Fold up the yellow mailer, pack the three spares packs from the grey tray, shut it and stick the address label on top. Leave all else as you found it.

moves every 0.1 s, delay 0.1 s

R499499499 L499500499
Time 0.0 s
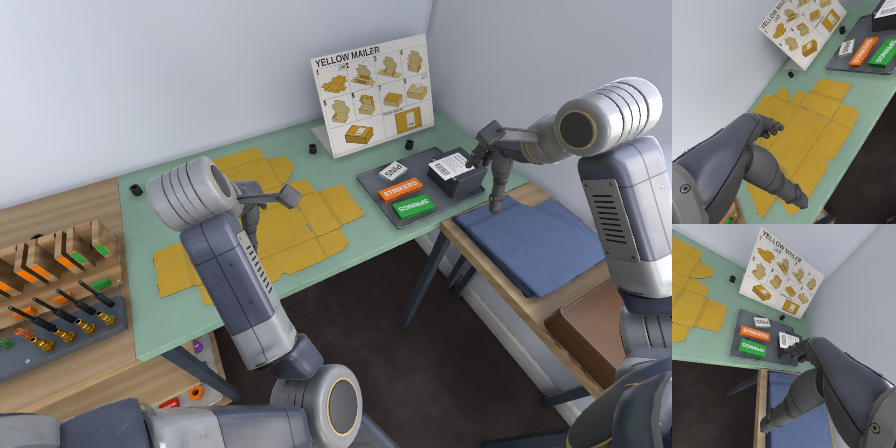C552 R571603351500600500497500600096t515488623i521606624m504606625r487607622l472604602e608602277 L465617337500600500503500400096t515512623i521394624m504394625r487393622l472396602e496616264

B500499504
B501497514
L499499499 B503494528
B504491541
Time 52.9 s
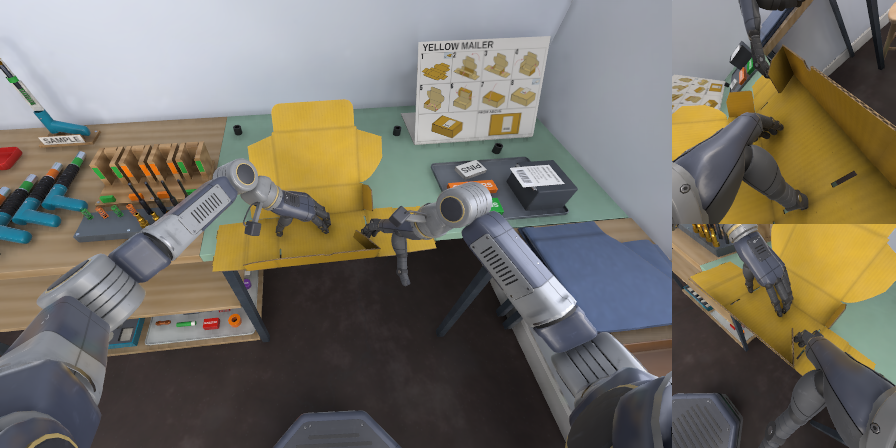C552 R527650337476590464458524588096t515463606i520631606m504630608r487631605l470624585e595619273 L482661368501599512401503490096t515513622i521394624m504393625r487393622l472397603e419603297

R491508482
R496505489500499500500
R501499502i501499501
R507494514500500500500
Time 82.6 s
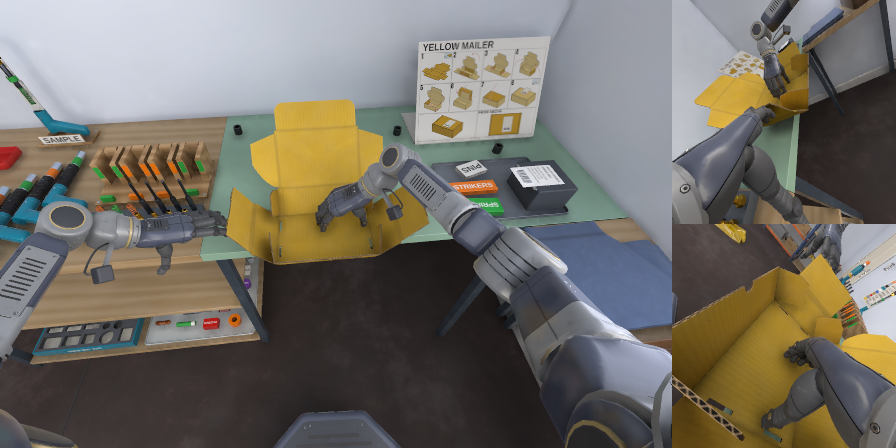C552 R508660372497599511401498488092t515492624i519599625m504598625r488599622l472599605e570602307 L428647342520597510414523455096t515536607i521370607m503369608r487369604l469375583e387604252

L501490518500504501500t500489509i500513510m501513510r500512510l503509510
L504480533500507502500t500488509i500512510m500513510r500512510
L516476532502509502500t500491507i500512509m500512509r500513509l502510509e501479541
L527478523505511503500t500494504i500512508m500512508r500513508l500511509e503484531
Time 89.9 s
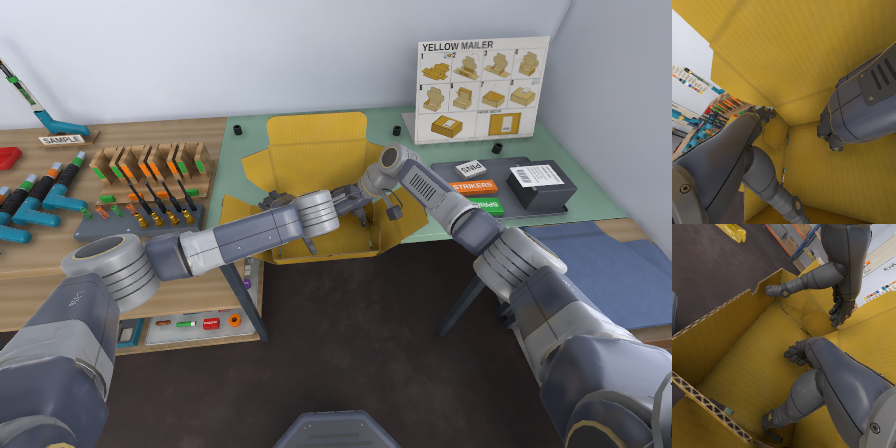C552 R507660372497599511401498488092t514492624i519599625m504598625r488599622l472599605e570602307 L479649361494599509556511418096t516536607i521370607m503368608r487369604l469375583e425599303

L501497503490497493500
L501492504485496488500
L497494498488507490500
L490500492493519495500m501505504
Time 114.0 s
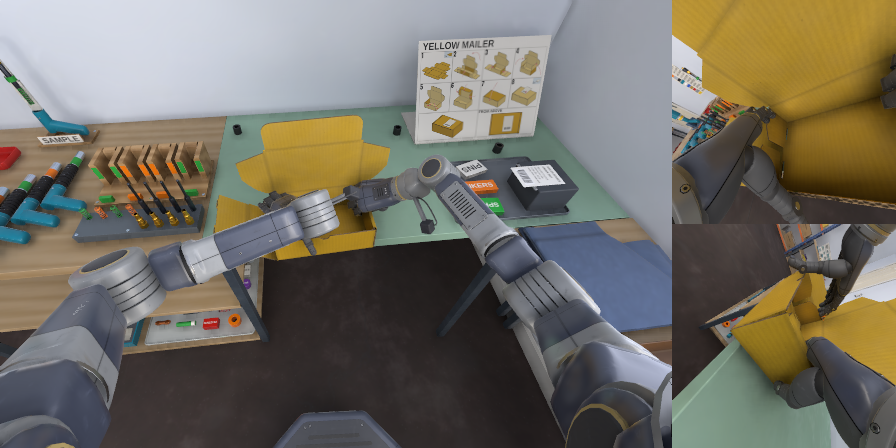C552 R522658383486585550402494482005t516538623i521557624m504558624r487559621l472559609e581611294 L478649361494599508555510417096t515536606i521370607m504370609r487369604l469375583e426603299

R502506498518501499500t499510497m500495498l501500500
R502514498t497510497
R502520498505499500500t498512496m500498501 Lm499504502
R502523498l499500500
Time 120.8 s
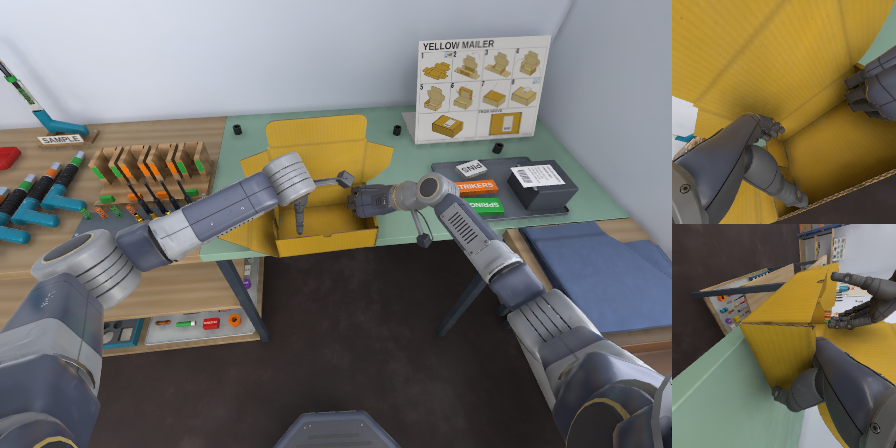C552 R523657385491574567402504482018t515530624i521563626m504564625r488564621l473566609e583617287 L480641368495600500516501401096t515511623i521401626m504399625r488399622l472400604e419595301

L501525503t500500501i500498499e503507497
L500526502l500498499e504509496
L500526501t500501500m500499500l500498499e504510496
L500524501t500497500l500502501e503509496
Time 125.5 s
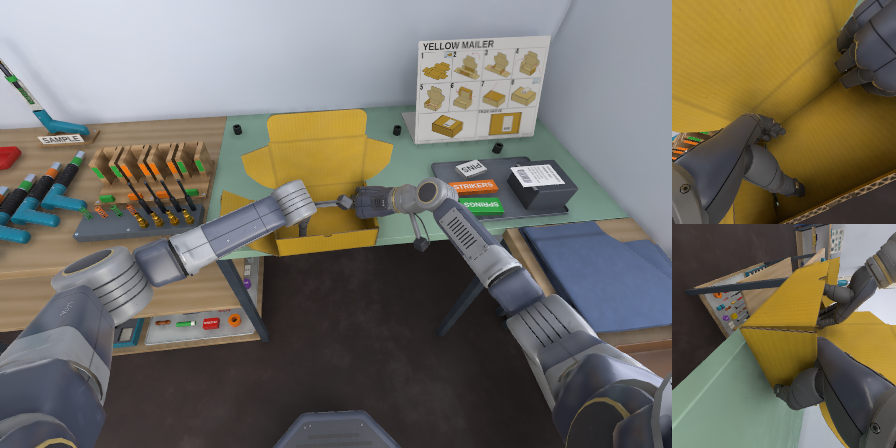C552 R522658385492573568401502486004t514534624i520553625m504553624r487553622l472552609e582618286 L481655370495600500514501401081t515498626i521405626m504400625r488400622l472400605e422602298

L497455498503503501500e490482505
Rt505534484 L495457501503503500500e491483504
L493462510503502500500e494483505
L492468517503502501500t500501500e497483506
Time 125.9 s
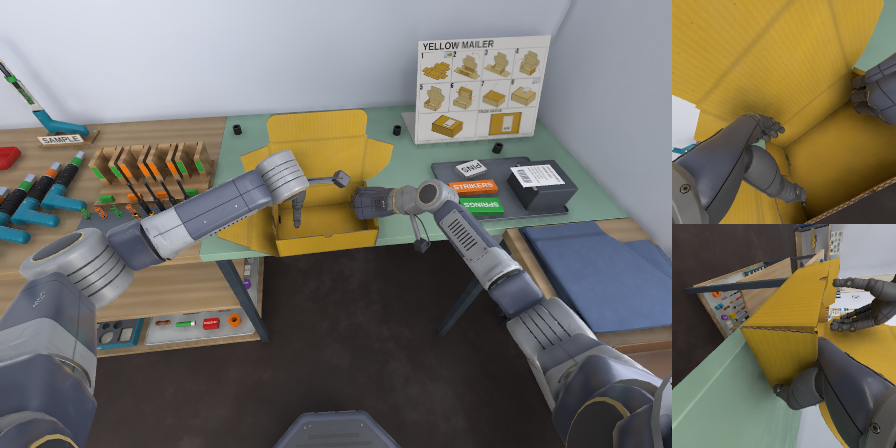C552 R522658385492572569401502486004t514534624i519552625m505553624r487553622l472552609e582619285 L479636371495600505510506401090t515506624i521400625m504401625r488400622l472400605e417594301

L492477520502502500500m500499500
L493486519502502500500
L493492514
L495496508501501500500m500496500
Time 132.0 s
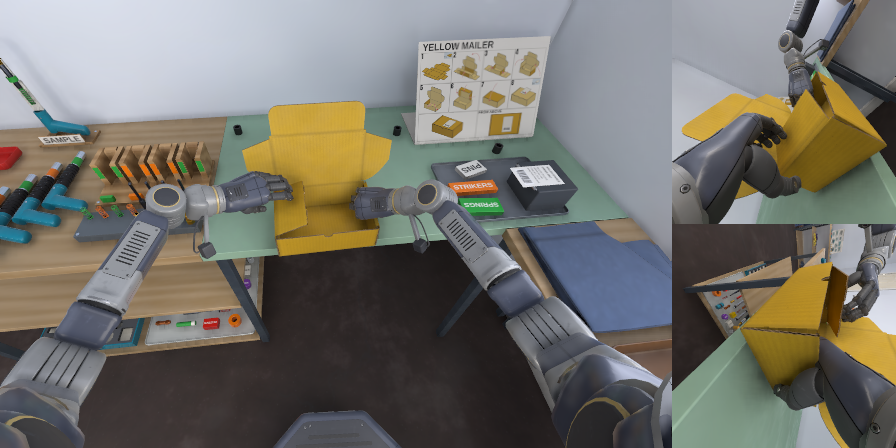C552 R523658385492572569401502487003t514534624i519552625m504552624r487552622l472550609e582619286 L466640374534577554413547488061t514491624i520414625m504415625r488414622l473414610e408617273

Li501499500
Li501500500l500498499
L503502501t501495500i501503500m500504500r500504500
L509505503502498503500i500505500m500505500r500505500l499498499e500499501
L514509505505497506500t500495500i500505500m500505500r500505500l499498499
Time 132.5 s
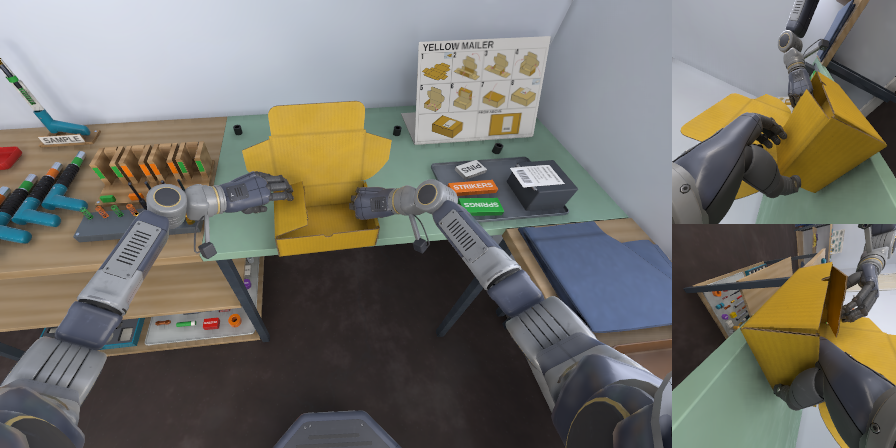C552 R523658385492572569401502487003t514534624i519552625m504552624r487552622l472550609e582619286 L467640375534577554413547488057t515489624i521415625m504417625r488417622l474417611e408617273

L510511506503498509500t500496500i500505500m500505500r500505500l499497498
L504511505500499511500t500496500i500505500m500505500r500505500l499497498
L501510504498500513500t500501500i500505500m500505500r500505500l499496498
L501510504496501513500m500505500r500505500l499492498
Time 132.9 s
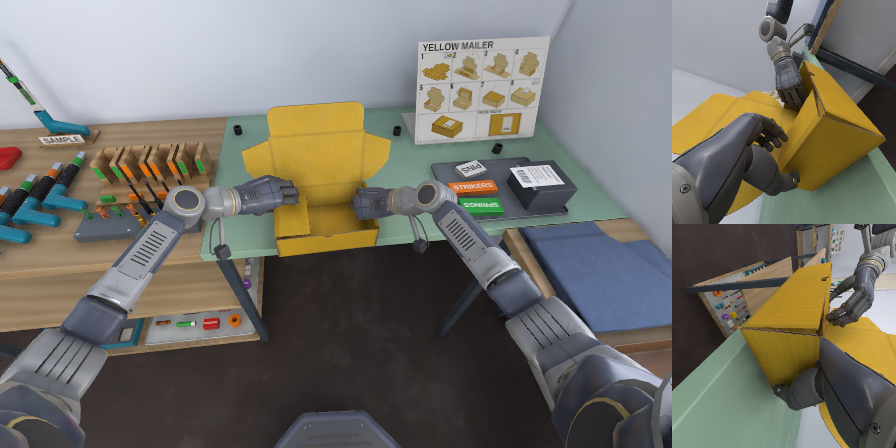C552 R522658385493572569401503487003t514534624i519552625m504552624r487552622l472551609e582619286 L470645377521579558407535487048t515484624i521420625m504424625r488423622l474418611e407616275

L501510504496501513500i501500500m500505500r500505500
L501511503496500513500m500505500r500505500
L500510503495500512500i500499500m500505500r500505500e497482517
L499510503494500510500t500493500i500503500m500501500r500501500
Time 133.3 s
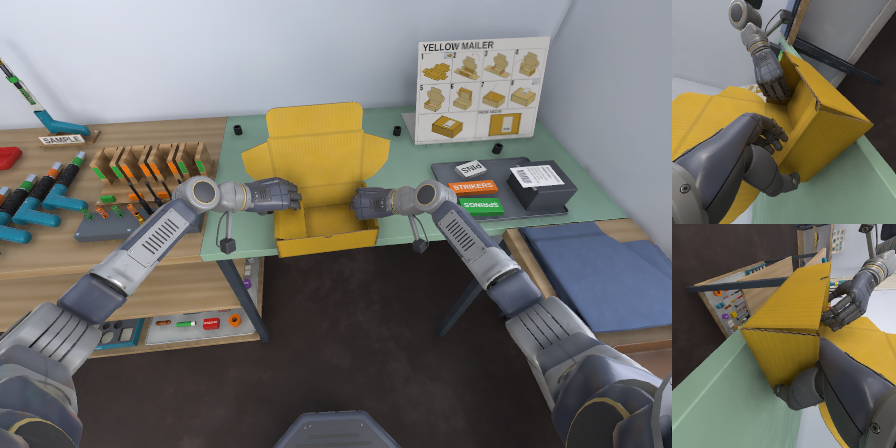C552 R522658385493572569401503487003t514533624i519552625m504552624r487552622l472551609e582619286 L470649378506585553402515487046t515486624i521420625m504429625r488429622l472410609e406609281

L498510502495500507500t501492500i500504500
L498509500496500505500
L499505500498500503500
hold
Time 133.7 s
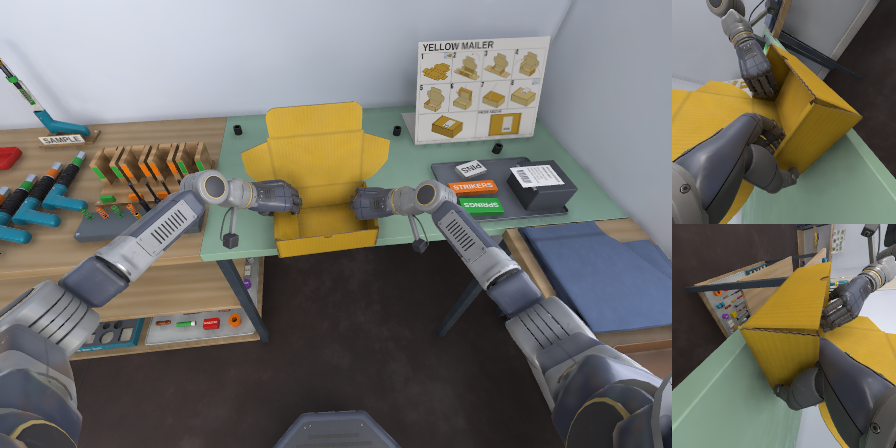C552 R522658385493572569401503487003t514533624i519552625m504552624r487552622l472551609e582619286 L468653378498588547401505486038t516479624i521424625m504429625r488430622l472410609e406604286

hold
Lt500496499i500504499m500505499r500504500
hold
L502502501500500501500i500504500
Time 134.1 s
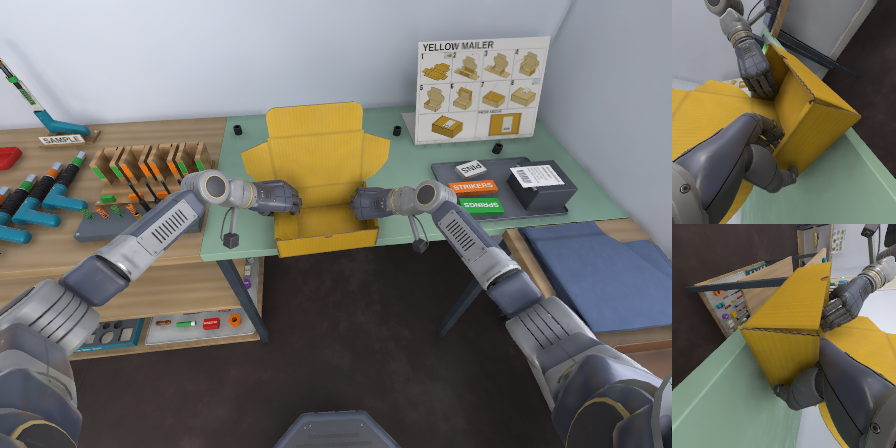C552 R522658385493572569401503487003t514534624i519552625m504552624r487552622l472551609e582619286 L468653378497588547401504486034t516477624i521425625m504430625r488432622l472410609e406604287

L504502501500500502500t500497500m500504500
L504503501t500495499i500503500r500501500
L502504500t500492499i500503500m500503500
L501504500t501490499i500503500m500503500r500502500
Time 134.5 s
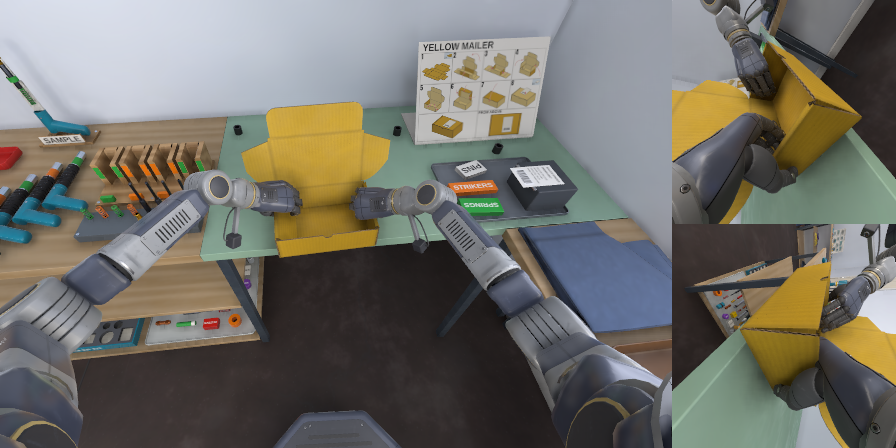C552 R523658385493572569401503487003t514533624i519552625m504552624r487552622l472551609e582619286 L469654378496588547401503486031t515477624i521428625m504433625r488434622l472410609e407604288

L501505500t501489498i500504499m500504499
L501506500t502489498i500505499m500505499r500502500
L501506500t502487497i500505499m500505499r500502500
L502505500t502487497
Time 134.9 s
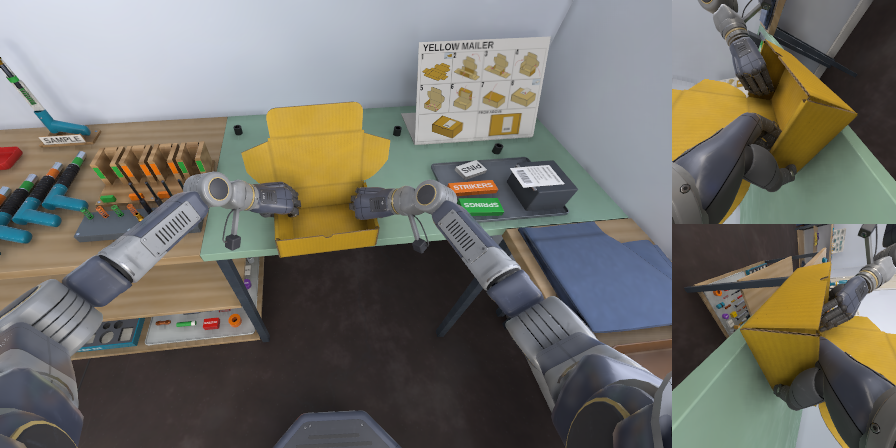C552 R523658385493572569401503487003t514533624i519552625m504552624r487552622l472551609e582619286 L468655378496588547401503486024t515473623i521432624m504436624r488436622l472410609e407604287

L502506500t503486497i500503500m500504500r500502500
L502506500t503486496i500503499
L502507499t503485496i500504499m501505499r500502500
Lt504484495i500505499m501506498
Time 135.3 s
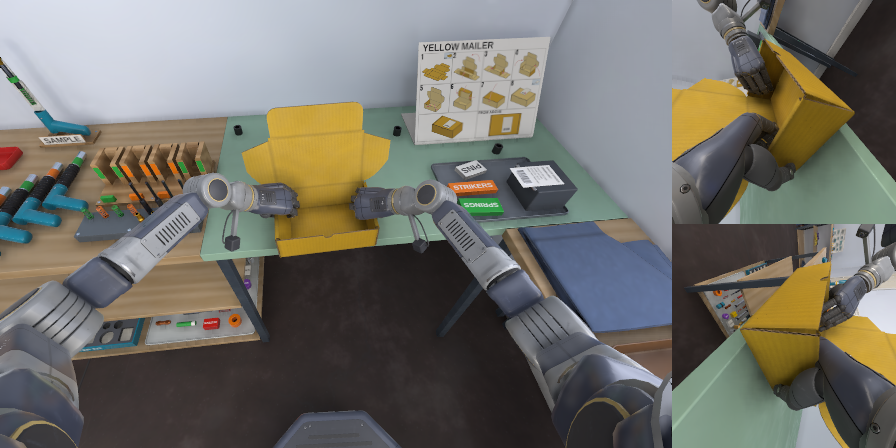C552 R523658386493572569401503487003t514533624i519552625m504552624r487552622l472551609e582619287 L468655379496588548401503486020t514471623i521434624m504437625r488438622l472410609e407605287

L501507499t504483495i500506499l500501500
Lt504482495m500507498
L500507500t504481495i499507499
L499507500498500499500t505480494m500508498l500502500
L499506500499500498500t505479493i500509498m501508497r500504498
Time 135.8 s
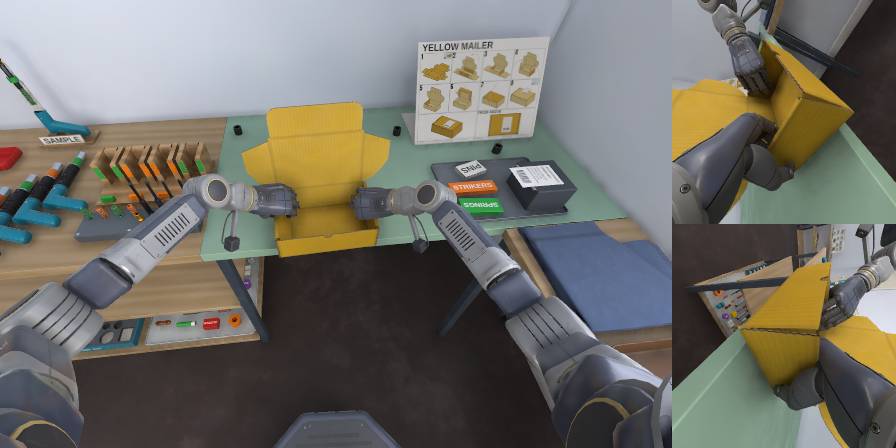C552 R523658386493572569401503487003t514533624i519552625m504552624r487552622l472551609e582619287 L467655379496588548401503486020t514470623i521434624m504437625r488438622l472411609e407605287

L499506500499500498500
L498506500499500498500t505478492i500510497m501509497l500502500
L498505500499500497500
L498505500500500497500t506476491i499512496m500511496l500502500
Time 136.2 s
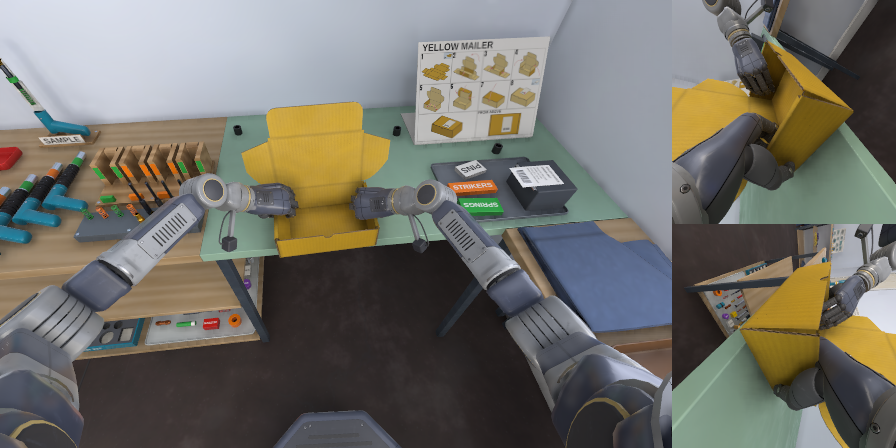C552 R523658386493572569401503487003t514533624i519552625m504552624r487552622l472551609e582619287 L467655378499588548401506487018t514469623i521435625m504437625r488439621l472414609e407606286

L498505500500499497500
L497504500t506475490i500513496m501512496l500502500
L498504500500500499500t506474490i500514496
L498504501500500499500t507473489m501513495l500502500
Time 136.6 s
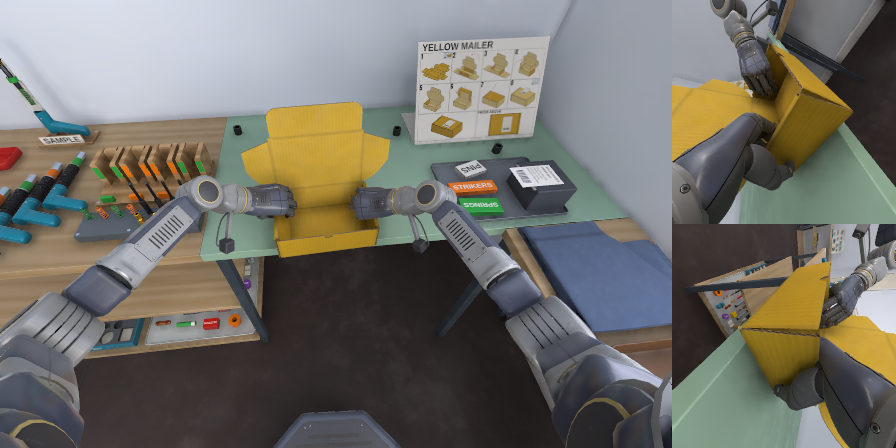C552 R522658385493572569401503487003t514533624i519552625m504552624r487552622l472551610e582619287 L467655378503588548401510487017t514468622i521435625m504436625r487438621l472416609e406608284

Li499515495m500514495l500502500
hold
L499505500499499500500
L500507501499499504500m501514494l500502500
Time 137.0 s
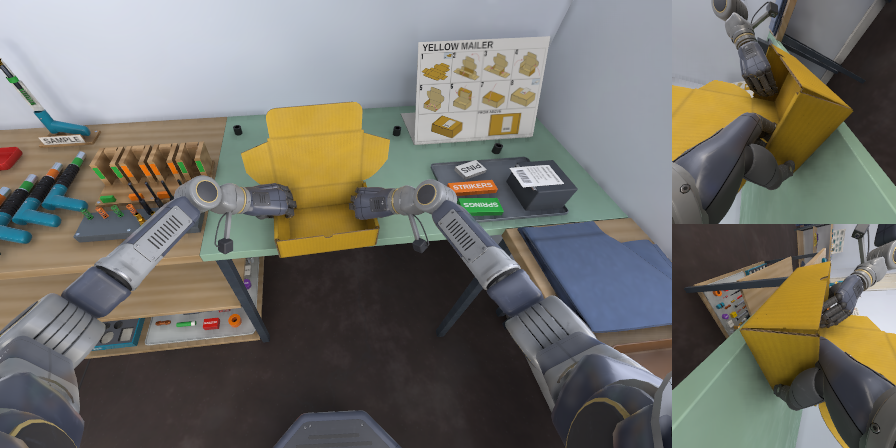C552 R522658386493572569401503487003t513533624i519552625m504552624r487552622l472551610e582619287 L466655378504587548401511487017t515467623i521435625m504436626r487438621l472419609e407608284

L502509502498499508500e500490510
hold
L500509501499499501500l500502500
L499508500499499498500
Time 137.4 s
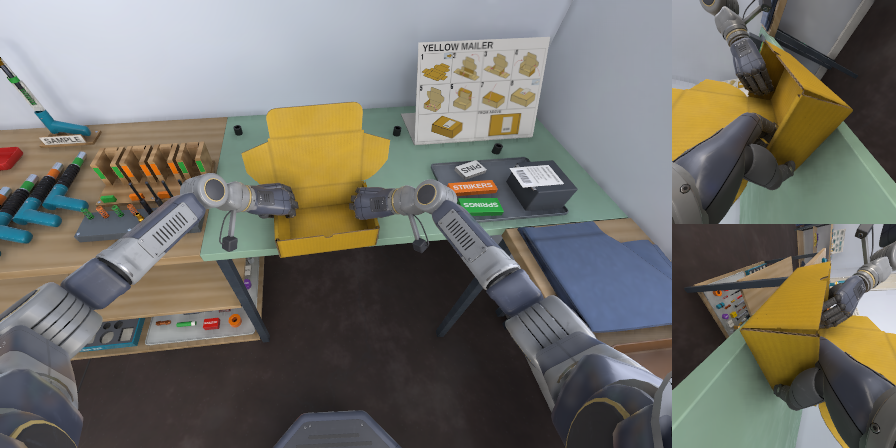C551 R523658386493572569401503487003t513533624i519552625m504552624r487552622l472551610e582619287 L467655379497588548401504487017t515468623i521435624m504437625r488440621l472421609e406605287

L498508500499500497500
L498508501499500498500l500502500
L498507501499499498500
L498507500499499497500
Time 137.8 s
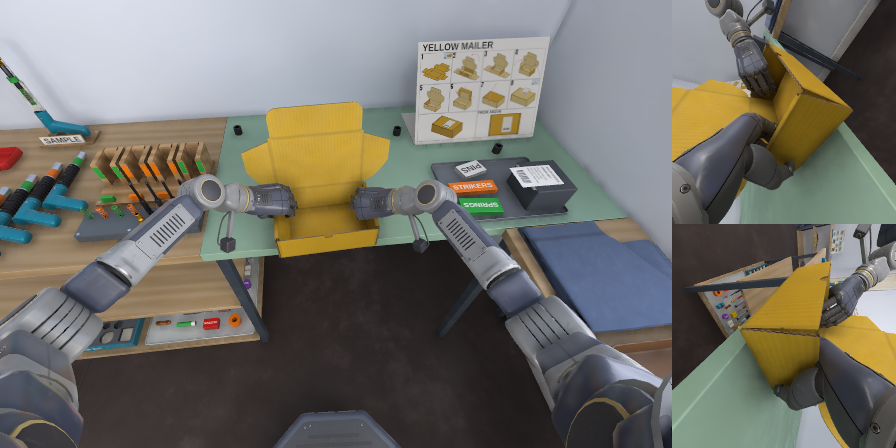C551 R522658386493572569401503487003t513533624i519552625m504552624r487552622l472551610e582619287 L467655378500588548401508487017t515468623i521435624m504437625r488439621l472422609e406606285

L498507500500499497500l500502500
hold
L498506501
Lt507473489l500502500
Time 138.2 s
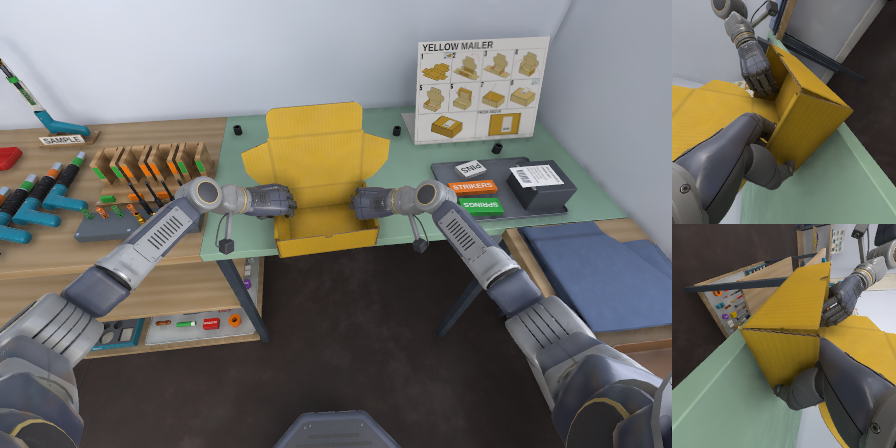C552 R522658386493572569401503487003t513533624i519552625m504552624r487552622l472551610e582619287 L467655378503587549401511487017t515468623i521435624m504437625r487438621l472425609e406608284

hold
Lt506478492i499512497m500511496
Lt502492498i500505499m500504499r500501500l500499500
Lt500501500i500499500m500499500r500499500l500498500
Lt500502500i500498500m500498500r500498500l500496500
Lt500503500i500497500m500498500r500497500l500496500
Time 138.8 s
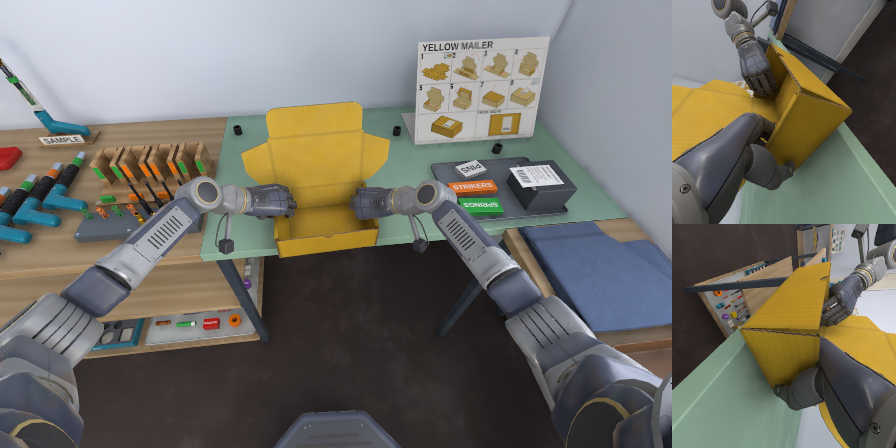C552 R522658386493572569401503487003t513533624i519552625m504552624r487552622l472551610e582619287 L466656378503587548401511487020t514469623i521433625m504435626r487437622l472425609e406608284

L499504501499500500500t500504500i500497500m500497500r500497500l500495500
Lt501506501i500496500m500495500r500494500l500498500
Lt501505501i500496500m500496499r500493500l500502500
Lt500504501i500496500m500497499l500505500
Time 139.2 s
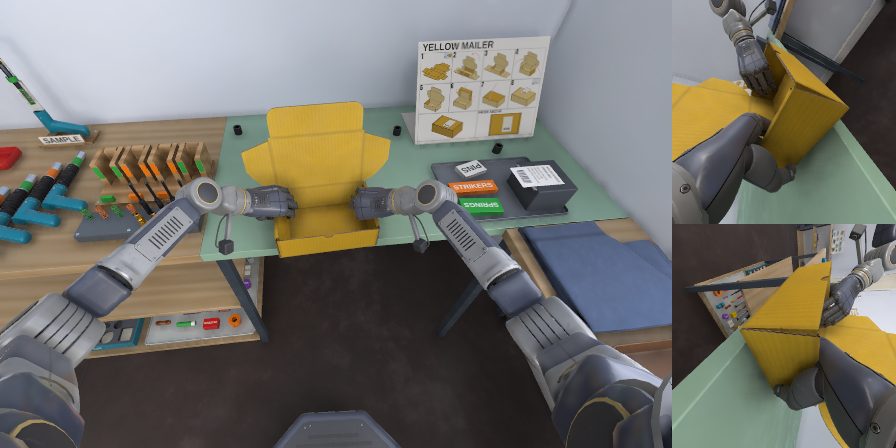C552 R523658385493572569401503487003t514533624i519552625m504552624r487552622l472551610e582619286 L466657378503588548401511487031t515474623i521428625m504429626r487431622l472421609e407608284

Lt500502501r500498500l500505500
hold
Lt500501500r500501500
Lm501502500
Li501501500
hold
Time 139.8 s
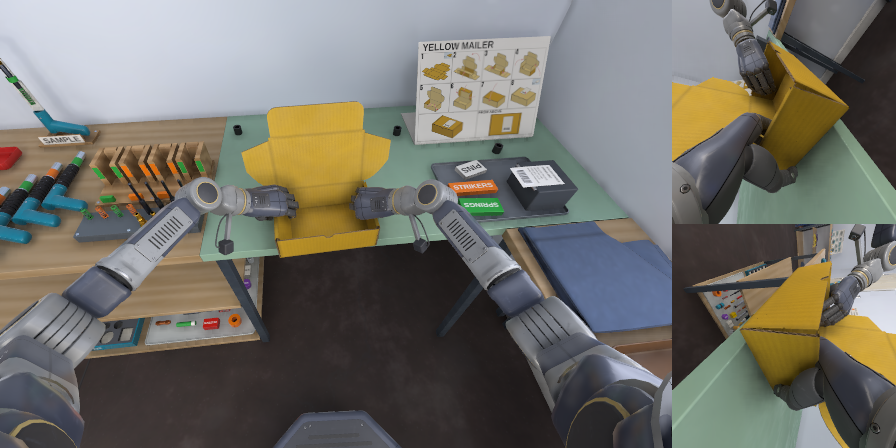C552 R523658385492572569401502487003t514533624i519552625m504552624r487552622l472551610e582619286 L466657378503588548402511487037t515477624i521424625m504427625r487428622l472426609e407608284

Li500502500m500503500
hold
hold
L502500500496500501500
L504501500492500503500
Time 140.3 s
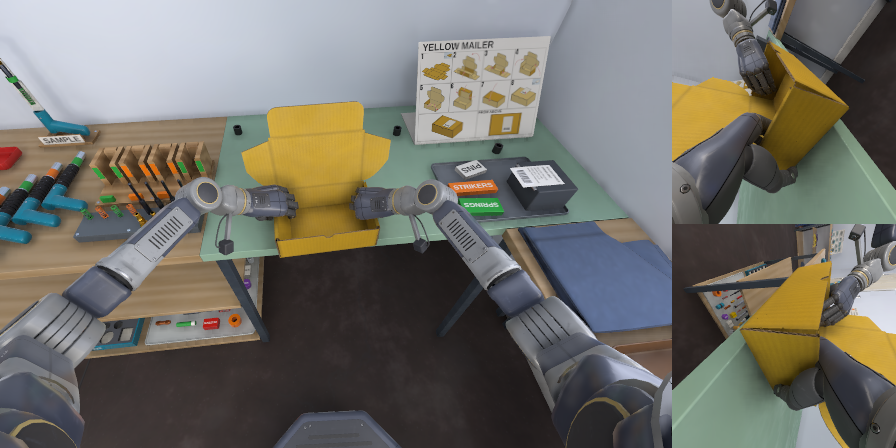C552 R523658385492572569401502486003t514533624i519552625m504552624r487552622l472551610e582619286 L466657378503588548402511487036t515478624i521426625m504428625r487428622l472426609e407608284

L505501501490501503500m500502499
L505501501490501503500
L505501501490500503500
L505502500491500503500i500501500m499501500
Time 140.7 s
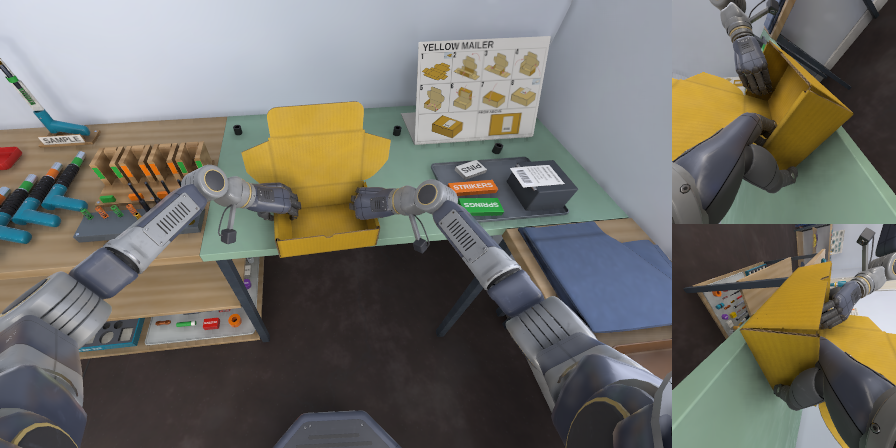C552 R522658385492572569401502486003t514534624i519552625m504552624r487552622l472551610e582619286 L468657378500594535401505486035t515477624i521426625m504429625r487428622l472426609e409603290

L503501500495500502500i500503500
Li500501500r500503500l501503500
Lt501493499i500502500m501501500r500504500l501504500
Lt501488498i500505499m501502500
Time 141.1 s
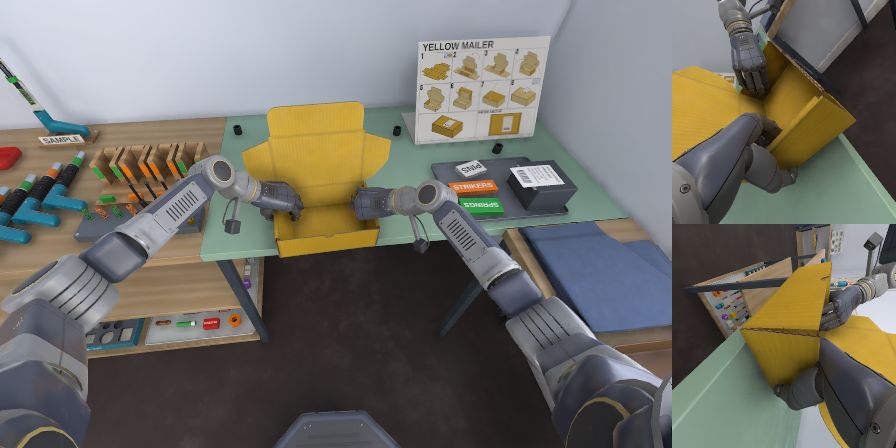C552 R522658385492572569401502486003t514534624i519552625m504552624r487552622l472551610e582619286 L469658377497596528401501486034t515478624i521427625m503430625r487429622l472427609e412600294

Ll500502500
Li500505499m500503499r500502500l500502500
Lt501495499i500502500m500502500l500502500
Lt501488497i500505499m500504499
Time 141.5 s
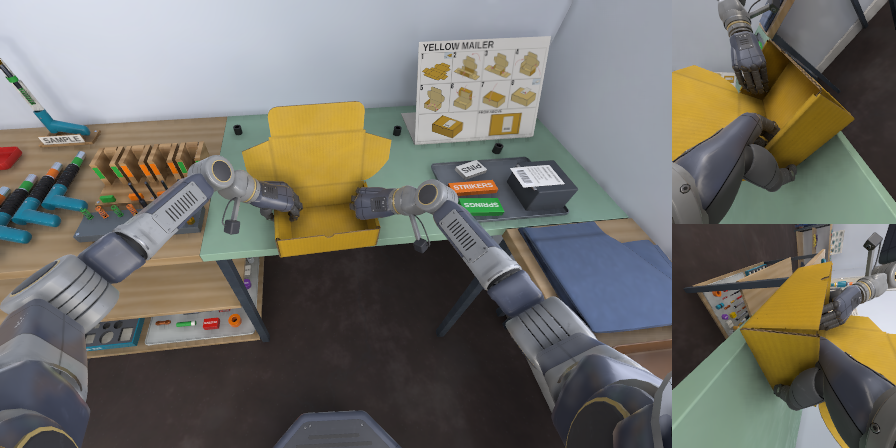C552 R523658385492572569401502486003t514533624i519552625m504552624r487552622l472551609e582619286 L468658377497596528401501486028t515474624i521430625m504431625r487433622l473431609e412600294

L502500500500501498500t503476492i499511497m500506498
L501500500t504469488i499515496m500508497
hold
L502501500t504470488i500515495m500509497r500502500l500502500
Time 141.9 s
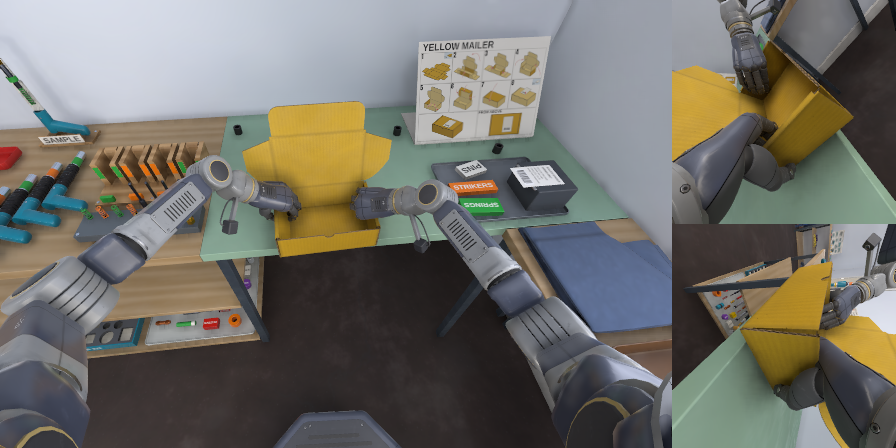C552 R523658385492572569401502486003t514533624i519552625m504552624r487552622l472551609e583619286 L468658377498596528401502487022t515471623i521433624m504434624r487434622l473432609e412601294

Li500515496r500503500l500503500
L503501500
hold
L503500500i499511496
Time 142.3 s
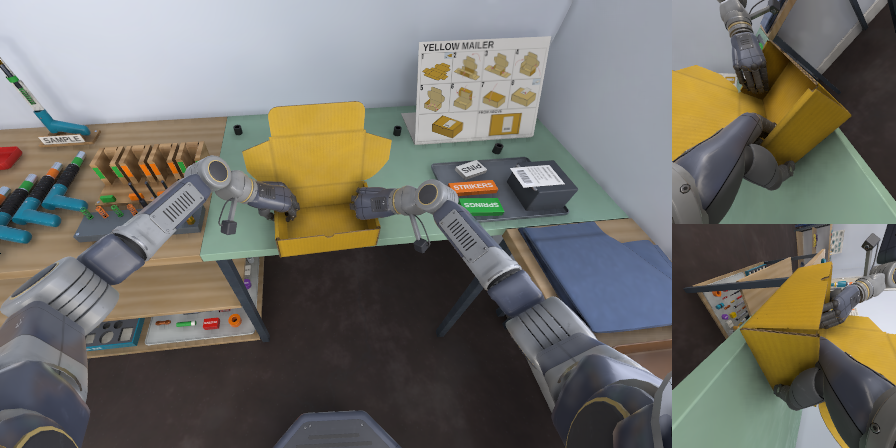C552 R523658385492572569401502486003t514533624i519552625m504552624r487552622l472551609e583619286 L467658377498596528401502487016t515468623i521437624m504437623r487436622l473434609e412601294

L503500499
L503500499500500499500t504471488i500513496m500508498r500503500l500503500
L503499500500500498500i500513496
L503499500500500497500
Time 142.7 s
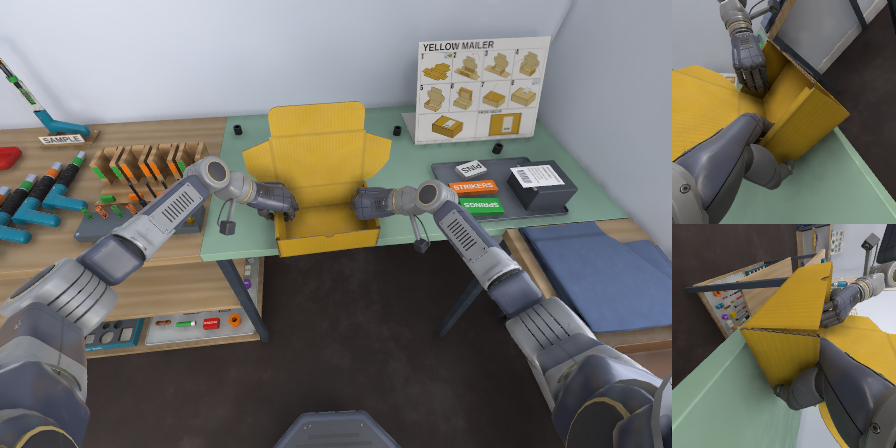C552 R523658385492572569401502486003t514533624i519552625m504552624r487552622l472551609e583619286 L467658377499596528401502487012t515465622i521438624m504438623r487437622l473435609e411601293

L503499500500500497500
L504499499501500497500t504474489i499511497m501507498r500502500l500502500
L504498499501500496500m501507498r500503500l500503500
L504498499500501496500t504475489i500511496m501508497
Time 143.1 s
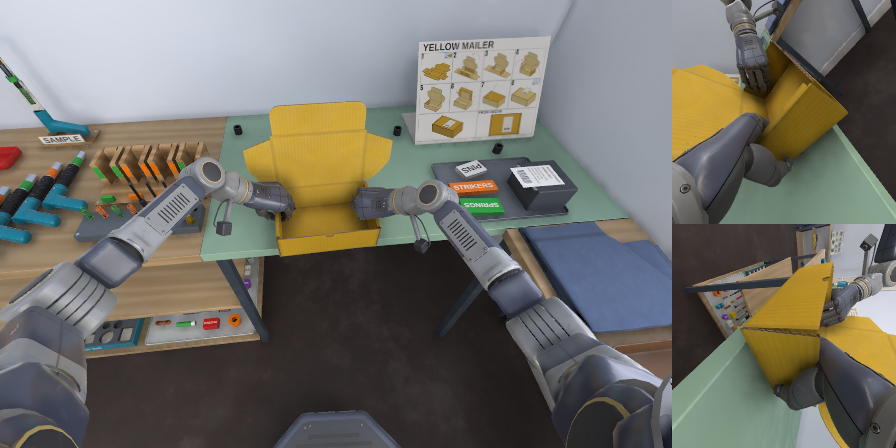C552 R523658385492572569401502486003t514533624i519552625m504552624r487552622l472550609e583619286 L466658377502596528401506486004t514461622i521442623m504442623r487440622l473438609e411602292

L504499500500501497500t505474488r501506498
L504500500500500498500l500502499
hold
hold
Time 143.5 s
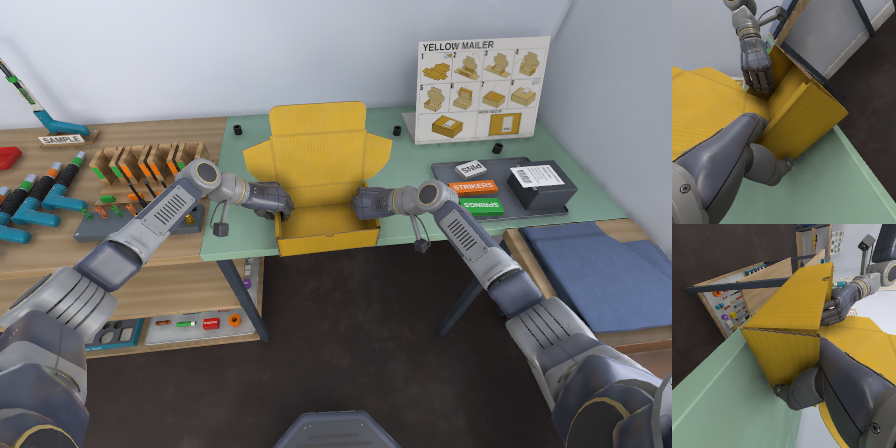C552 R523658385492572569401502486003t514534624i519552625m504552624r487552622l472550609e583619286 L466658377506596528401510486004t515461622i521443624m505442624r488442622l473440609e411603291

L503501499509500503500t504477489i499509496m500507497e492504489
L502502498518499506500t503481493i499506498m500505498r500504498
L502503497522498507500t503485494i499504498l501501500
R499512497 L501504498522498508500t502487496i500504499m500504498
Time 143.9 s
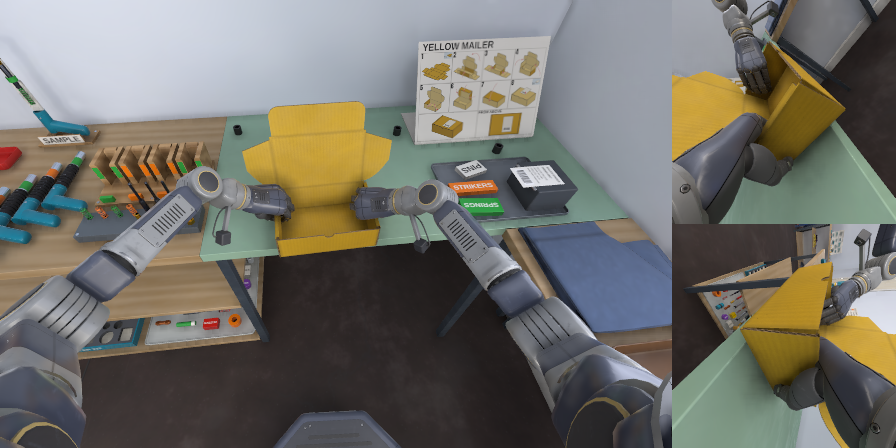C552 R523658385492572569401502486003t514533624i519552625m504552624r487552622l472550609e582619286 L465658377501592540401507487004t515461622i521443624m505442624r488441622l472440609e408605287

L500504498522499508500t502489496i500503499r500503499l501500500e493515476
L500505499520499507500t501490497i500502499e496514478
L500508499513500505500t498491497m500503498l499500500
L500514498t496490497i500503500m500505499l499500500
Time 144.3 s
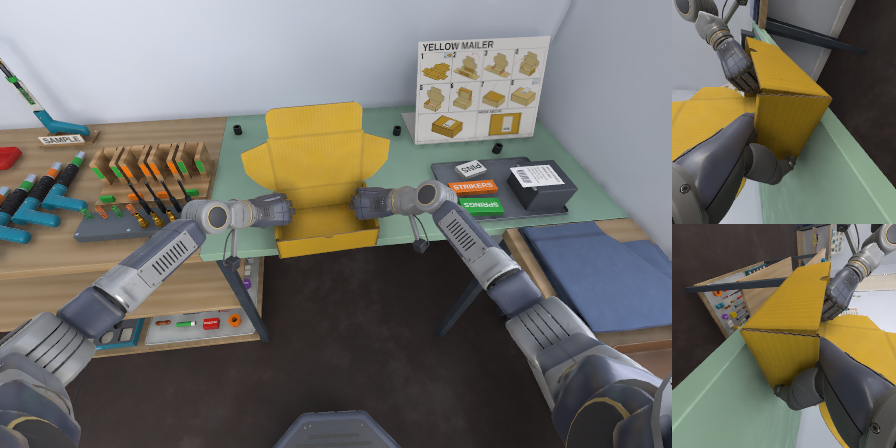C552 R522658385493572569401503487003t513533624i519552625m504552624r487552622l472551610e582619286 L465658378491575566401501486005t519462623i521442624m505442624r487442622l473440609e404611277

R500512498 L499519498t498488496i499504499m500502500
L499522498504501501500t498489496
L499523499
L498525499i500503499
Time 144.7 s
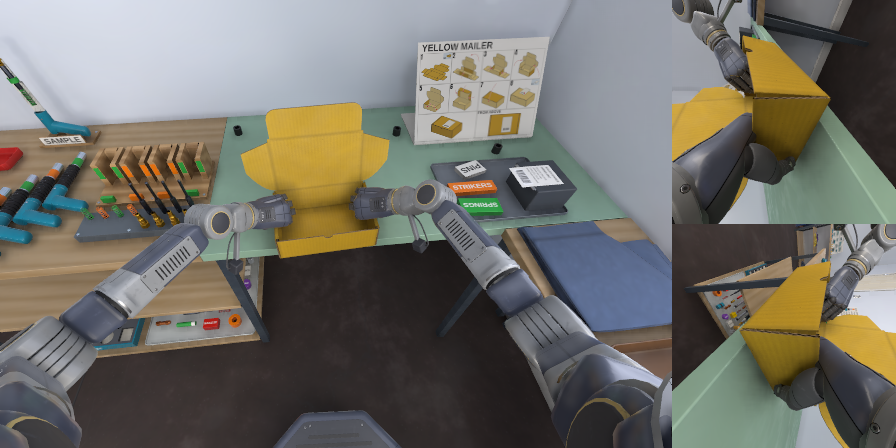C551 R522659386493572569401503487003t513533624i519552625m504552624r487552622l472551610e582619287 L465658378490574567401501484005t518463623i520443624m505442624r487442622l473440609e404612278

L498525499
R500502502500500500500 L500502502500500500500
hold
Lm500503499
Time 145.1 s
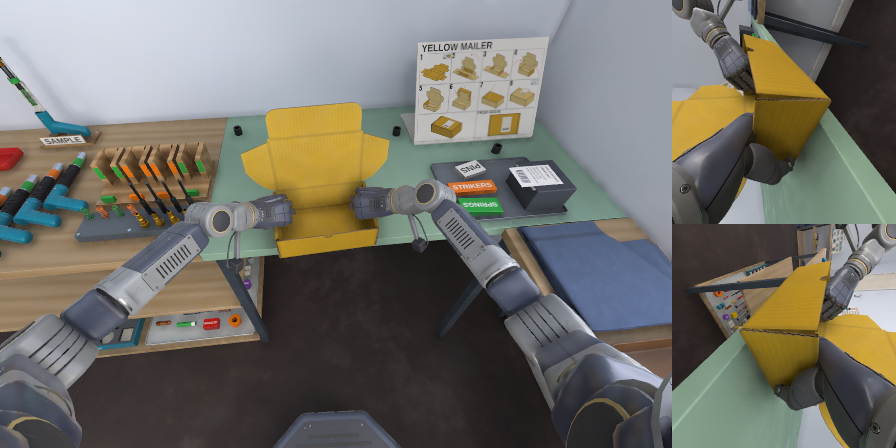C551 R522658386494573568401504487003t513534624i519552625m504552624r487552622l472551610e582618288 L465658378489577563401499483006t516462623i520442624m504442625r487442622l473440609e404611279

hold
L500502498
R499504498
R500507497500499502500
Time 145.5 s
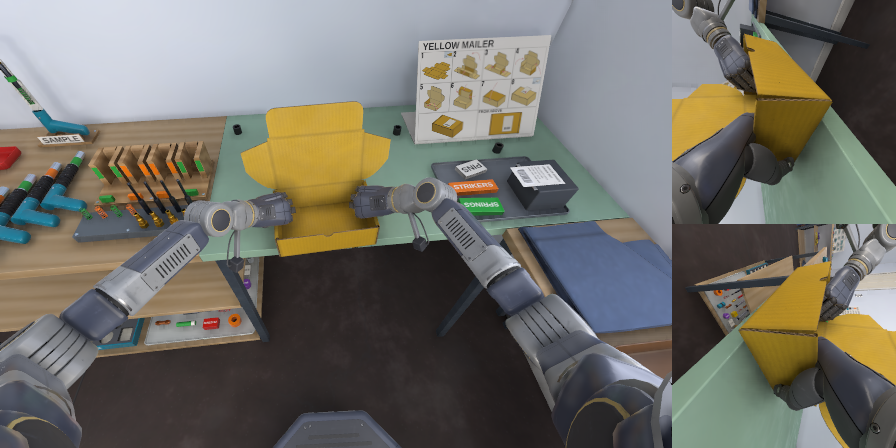C552 R522658385494572569401504487003t513533624i519552625m504552624r487552622l472551610e582618286 L465658378489575565401501483005t516462623i521442624m504442625r487442622l473440609e405611277

R500510496501499503500
R500511496
hold
hold
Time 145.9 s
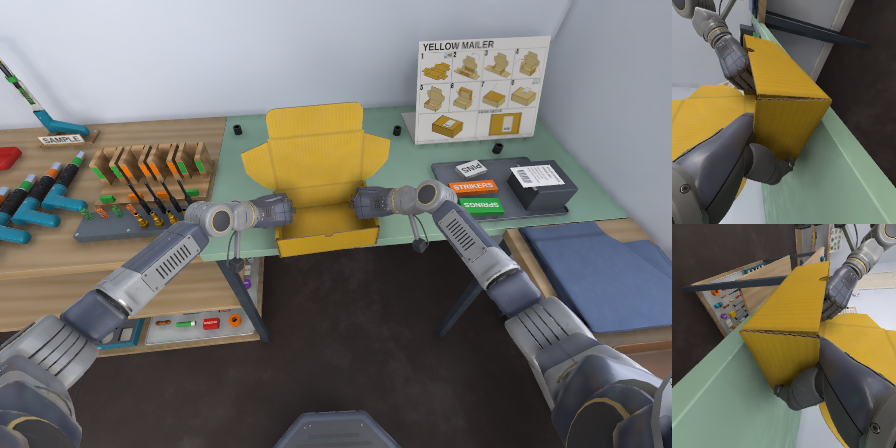C552 R522658386493572569401502488003t513533624i519551625m504552624r487552622l471551610e582619286 L465658378489575565401501483006t516462623i521442624m504442625r487442622l473440609e405611277

R500508497 L500503500t500486495i500505498m500504498
R500505498501499501500 L500504500t502476489i500510496m500507497r501504499l500501500
R502505501501500502500 L502504502t503470486i499513495m500508496r501505498
R505505503501500502500 L506504505t503470485i499513495
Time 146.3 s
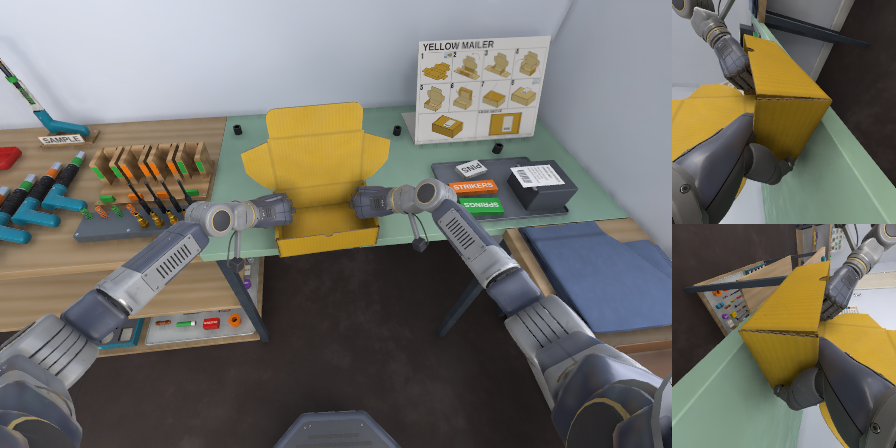C552 R522658386493572569401502488003t513533624i519551625m504552624r487552622l472551610e582618286 L465658378489575565401501483004t516462623i521443624m504442625r487442622l473441609e405611277

R512505508 L512504511502502500500l500501500
R518505514501500501500 L518504516
R522505517501501502500 L522504519502502500500
R524505519501501502500 L524504521502502500500l500501500
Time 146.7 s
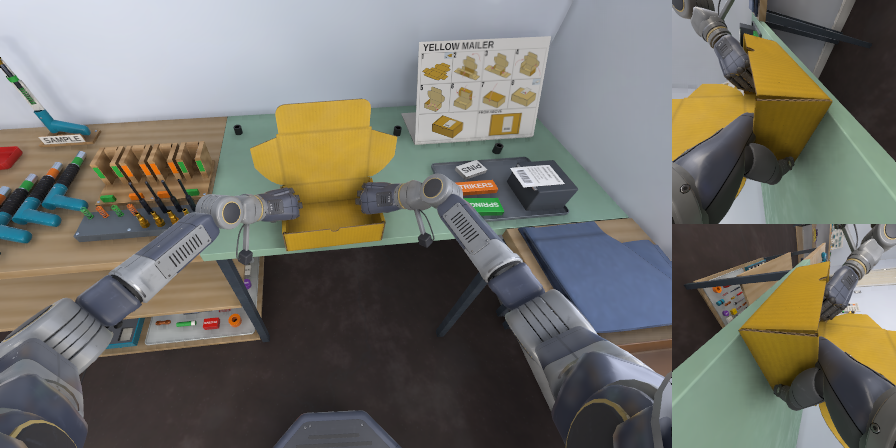C552 R528658390494572569401502489003t513533624i519551625m504552624r487552622l472551610e582617288 L471658384490575565401501485004t516462623i520443624m504442624r487442622l472441609e408610283

R524505519501501501500 L524504521502502500500
R523505517 L523504520502502500500
R519505514501500502500 L519504516502502500500
R514505510501500502500 L514504511
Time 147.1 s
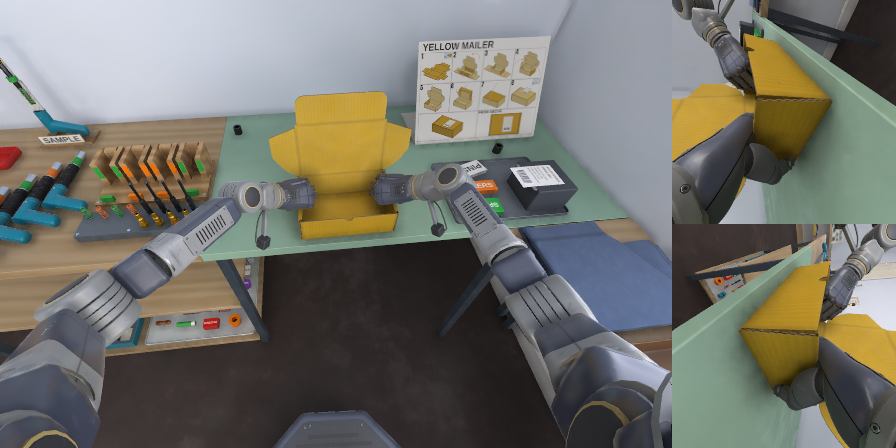C552 R537658397496572569400502491003t513533624i519551625m504552624r487552622l472551610e582613293 L480658392492575565401500487004t516462623i520443624m504442624r487442622l472442609e417607292

R508505505 L508504506
L504504502
Le501501499
hold
